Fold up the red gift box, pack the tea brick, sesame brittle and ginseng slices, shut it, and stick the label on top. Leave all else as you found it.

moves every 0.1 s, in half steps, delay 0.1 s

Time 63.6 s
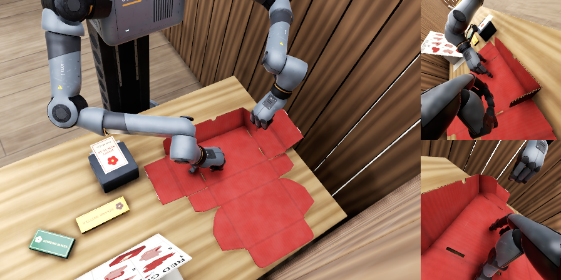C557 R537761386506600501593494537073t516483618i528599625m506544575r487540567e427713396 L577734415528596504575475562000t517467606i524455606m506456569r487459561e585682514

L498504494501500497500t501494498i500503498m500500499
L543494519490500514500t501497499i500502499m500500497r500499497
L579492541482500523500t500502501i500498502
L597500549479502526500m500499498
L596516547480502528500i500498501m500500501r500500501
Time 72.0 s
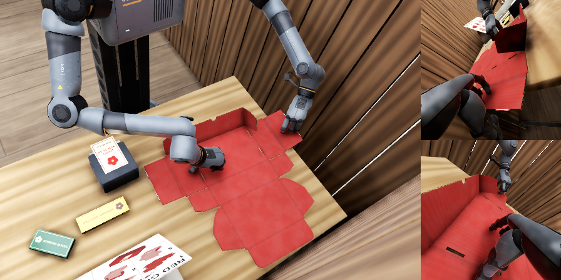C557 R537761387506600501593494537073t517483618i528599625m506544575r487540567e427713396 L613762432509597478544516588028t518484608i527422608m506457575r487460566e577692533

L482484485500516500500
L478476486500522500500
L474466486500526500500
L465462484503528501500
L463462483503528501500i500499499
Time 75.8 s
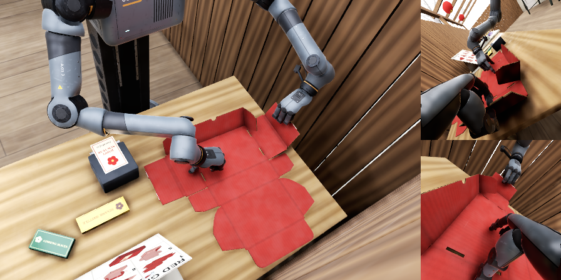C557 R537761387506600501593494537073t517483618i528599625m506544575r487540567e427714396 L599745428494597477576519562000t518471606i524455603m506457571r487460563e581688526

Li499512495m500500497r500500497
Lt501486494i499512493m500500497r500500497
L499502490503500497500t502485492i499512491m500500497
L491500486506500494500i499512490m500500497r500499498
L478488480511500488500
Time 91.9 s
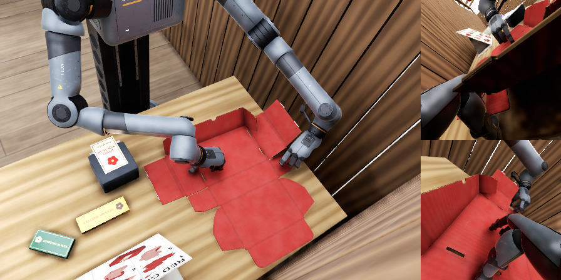C557 R537761386506600501593494537073t516482618i528600625m506544575r487540567e427713396 L610762395496598483566516574029t517485608i527423609m506456575r487460567e574695481

L503516497
L503516497
L503516497
L502514495
L501504497
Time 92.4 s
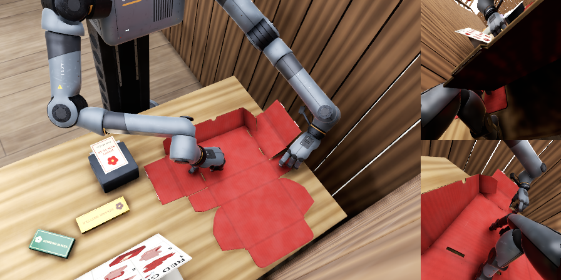C557 R537761387506600501593494537073t516483618i528600625m506544575r487540567e427713397 L610764395496598483566516574029t518485608i527423609m506456575r487460567e573695480

hold
Rt501501501
hold
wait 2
L500504494
L497504492
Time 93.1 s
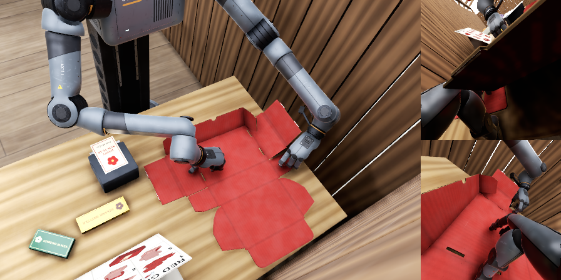C557 R537761386505600501593495537073t516482618i528600625m506544575r487540567e427713396 L609764395496598483566516574029t517485608i527423609m506456575r487460567e573695480

hold
hold
hold
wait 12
L501498496
L503490497
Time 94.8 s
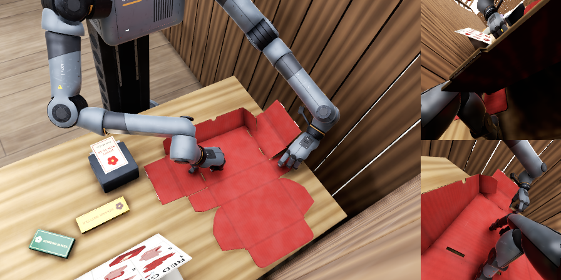C557 R537761386505600501593495537073t516482618i528600625m506544575r487540567e427713396 L609764395496598483566516574029t517485608i527423609m506456575r487460567e573695480

L511488502
L518492504
L513496502
hold
hold
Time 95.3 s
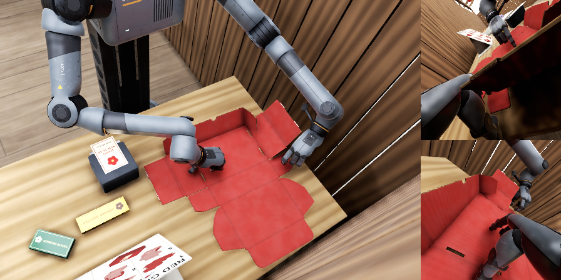C557 R537761386505600501593494537073t516482618i528600625m506544575r487540567e427713396 L611760396496598483566516573029t517485608i527423609m506456575r487460567e574695482

L503506497
hold
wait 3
L503508497
L503512497
L502516495
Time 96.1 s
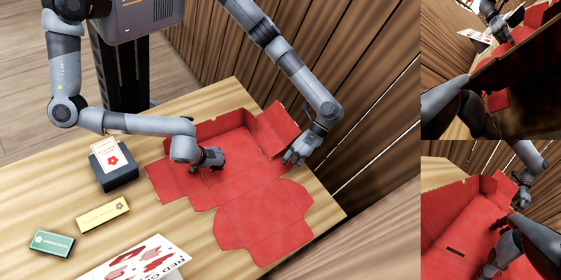C557 R537761386505600501593495537073t516482618i528600625m506544575r487540567e427713396 L611761396496598483566516574029t517485608i527423609m506456575r487460567e574695481

L501516496
L501516496
L503516497
L505516496
L503504497
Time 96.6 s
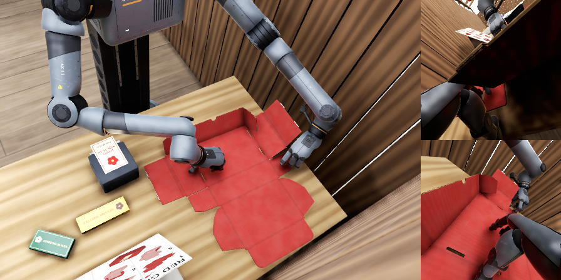C557 R537761386505600501593495537073t516482618i528600625m506544575r487540567e427713396 L611764396496598483566516574029t518485608i527423609m506456575r487460567e573694479

L501504497t499500500
hold
hold
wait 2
L497504492
L492504490
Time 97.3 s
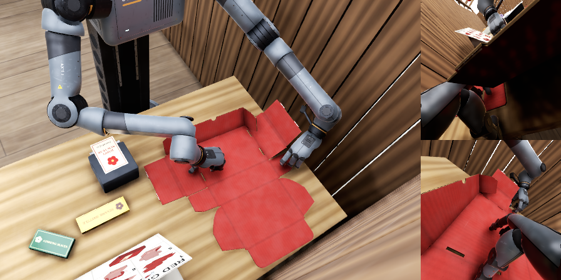C557 R537761386505600501593495537073t516482618i528600625m506544575r487540567e427713396 L611764396496598483566516574029t517485608i527423609m506456575r487460567e573694479

hold
hold
hold
hold
hold
Rt501501501
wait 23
L493506492
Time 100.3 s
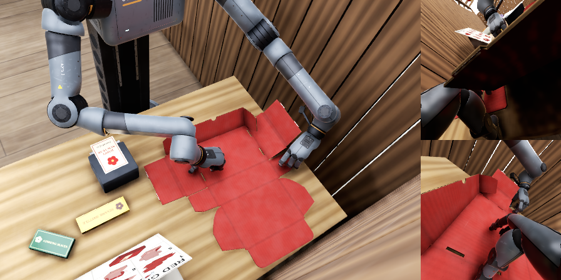C557 R537761386505600501593495537073t516482619i528600625m506544575r487540567e427713396 L610764396496598483566516574029t517485608i527423609m506456575r487460567e573695480

L485506486
L487506486
L492506490
hold
L498506494
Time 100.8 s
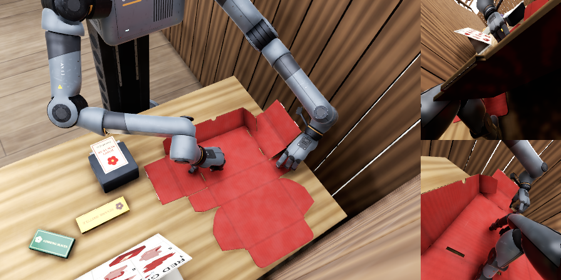C557 R537761386505600501593495537073t516482619i528600625m506544575r487540567e427713396 L607764394496598483566515574029t517485608i527423609m506456575r487460567e573697481

Lt501500500
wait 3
L498504494t502499500
L498500494
L496494493
L496488493t502498499
L493482492
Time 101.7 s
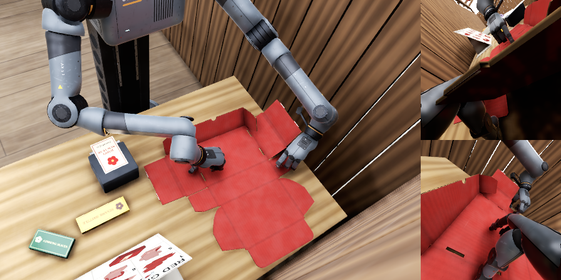C557 R537761386505600501593495537074t517482618i528600625m506544575r487540567e427713396 L607763394496598483566515574030t517486609i527423609m506456575r487460567e573697482

L490478491
L485472488
L482470485t503497498
L477472482
L480478484
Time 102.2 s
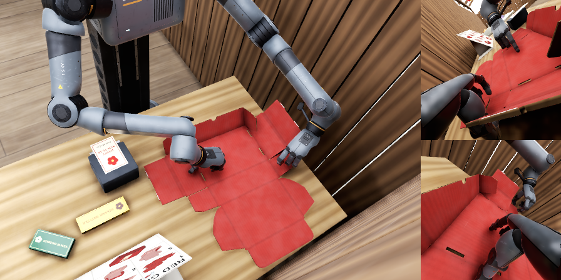C557 R537761387505600501593494537074t517482618i528599625m506544575r487540567e427713396 L605755393496598483566515574030t516486608i527423609m506456575r487460567e574697486

L498494494
L522514507t503498499
L534544514
L531566511t499501500
L514560504t498502501
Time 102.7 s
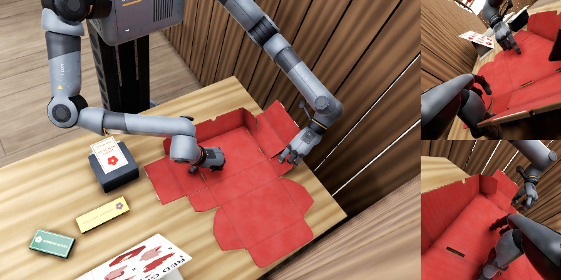C557 R537761386505600501593495537073t516482619i528600625m506544575r487540567e427713396 L608757394496598483566516573026t520482607i527423609m506456575r487460567e574696483

L501536496
R487544500 L493518492t499502501
L488504489
L486490490
L488480489
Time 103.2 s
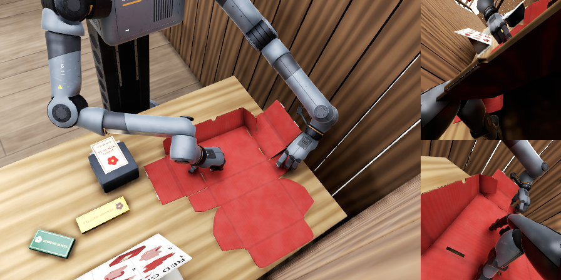C557 R537761386505600501593495537074t516482618i528600625m506544575r487540567e427713396 L606763394496598483566516573029t518485608i527423609m506456575r487460567e573698483

L487474487
L482472485
L472468480e506502519
L464468474e505502515
L454474469503500503500t500499499e499502503
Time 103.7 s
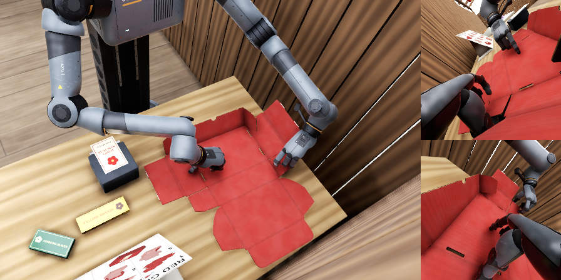C557 R537761386505600501593495537074t516482618i528600625m506544575r487540567e427713396 L601755391496598483566516574029t517485608i527423609m506456575r487460567e574699487

L446484466504500505500
L442492461504500507500
Rt500501501 L445504462506502506500
L448516465506502506500
L451528468504500507500
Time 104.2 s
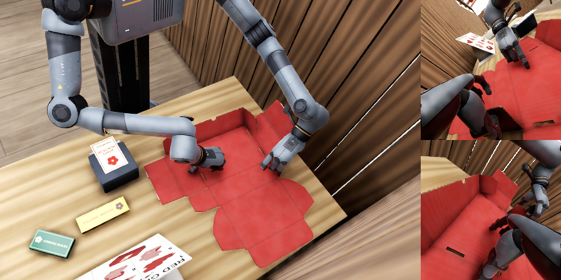C557 R537761386505600501593495537074t516482618i528600625m506544575r487540567e427713396 L587750383492599486566516574028t517484608i527423609m506456575r487460567e572700484

L461540471503500503500
L469546477
L479544482
L485540488
L496526493t500501500
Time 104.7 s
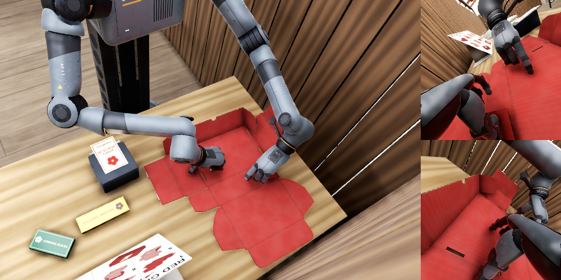C557 R537761387505600501593495537074t516481619i528600625m506544575r487540567e427713396 L576759377489599489566515574028t517484608i527423609m506456575r487460567e567702478

hold
Rt501502500
Rt501501500
hold
Rt501500501 Lt500502501
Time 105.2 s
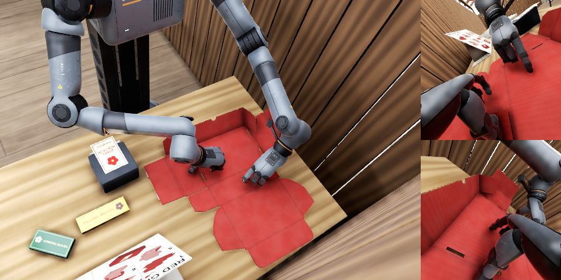C557 R537761387506600501593494537074t516482618i528600625m506544575r487540567e427713397 L575761377490599489566515574028t517484607i527423609m506456575r487460567e566703478

hold
L504508499
L516486505
Rt501501500 L530462513
L547450520497500499500
L558458527497500497500
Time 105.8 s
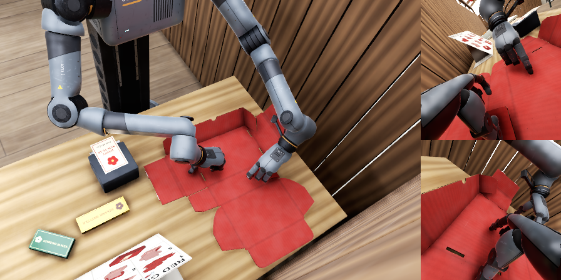C557 R537761387505600501593495537074t516481618i528600625m506544575r487540567e427713396 L579755379490599488566515574030t517486608i527423609m506456575r487460567e568702480

Rt501502501 L565476531494498496500t500499499
L563494529496498495500
L542504517
L516506503500500500500
L503504497
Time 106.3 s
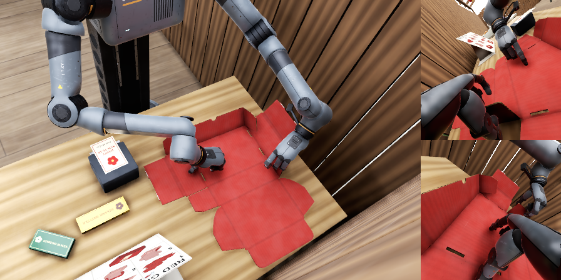C557 R537761387505600501593494537074t516482618i528600625m506544575r487540567e427713396 L592750386494599485566516574029t517485608i527423609m506456575r487460567e573700486

hold
hold
hold
hold
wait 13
R483504499498498511500 L502466499
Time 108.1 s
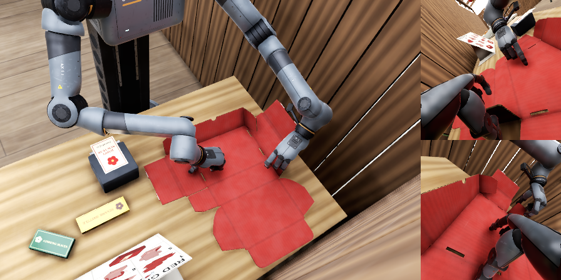C557 R537761386505600501593494537074t516482618i528600625m506544575r487540567e427713396 L592750386494599485565516574029t517485608i527423609m506456575r487460567e573700486

R478468497498500513500 L496428506502502499500e522482522
R471452495498510507500 L472418518506508498500
R463454496497520499500t500503502i501505499 L445432529509514497500
R451478498498526494500i501513498 L427460540511518494500
R447494495499530492500t500503502i502513497 L421490542513520494500
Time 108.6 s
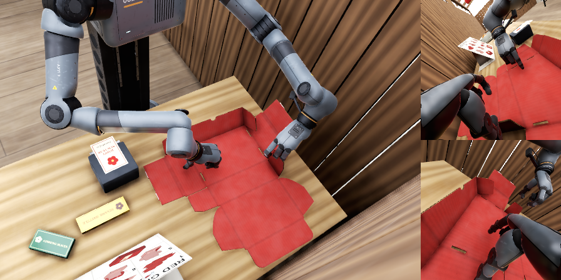C557 R530753385502600500596498528068t517485620i528594626m506544575r487540567e418713397 L585734391495599489571511570029t517485608i527423609m506456575r487460567e577697494

R447506495499532492500i501508498 L424524538513518495500
R447506493499532490500 L432542536514516497500
R446506495499530490500 L457532523508510499500
R446506495499530490500 L484512510
R446506495499532492500
